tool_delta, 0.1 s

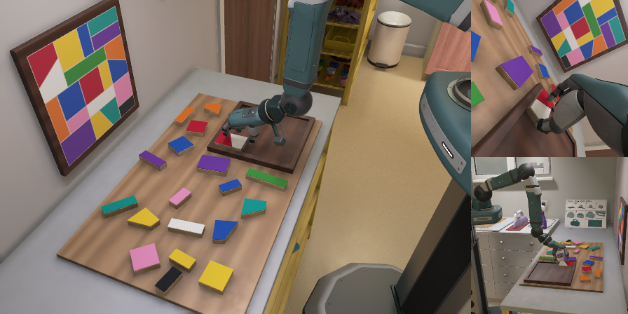R 9 690 861, -12 94 32, -95 -20 23, 30, tips 15 16 124, 15 78 125, 6 44 74. Base. Camera 746, 0 66 75, 100 0 0

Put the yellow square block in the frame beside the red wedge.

R507501483500500497509t500491500i500509500m500500500 B500500500
